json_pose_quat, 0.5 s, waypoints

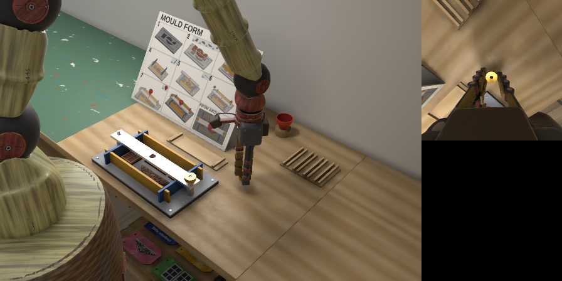R 502 243 46, 0 0 -100, 1 -100 0, 27. Base. Camera 318 -649 834, 8 79 -60, 100 -10 1
{"arm": {"position": [0.502, 0.243, 0.046], "rotation": [0.000, -1.000, -0.005, 0.001], "gripper": 0.027}, "base": [0.000, 0.000, 0.000]}

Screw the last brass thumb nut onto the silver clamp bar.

{"arm": {"position": [0.430, 0.282, 0.111], "rotation": [0.000, -0.908, -0.419, 0.002], "gripper": 0.019}}
